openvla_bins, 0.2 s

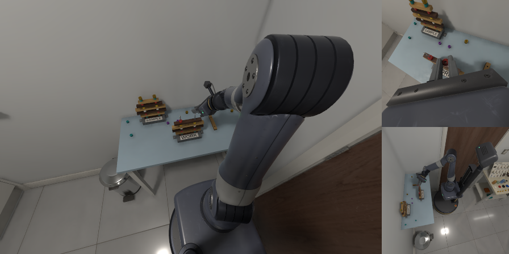R 24 -89 702, -57 9 82, 60 -64 49, 16. Base. Head -14 53. Camera 719, 0 -61 -79

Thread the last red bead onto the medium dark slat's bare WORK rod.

128 130 130 128 129 129 0 128 128 128 128 128
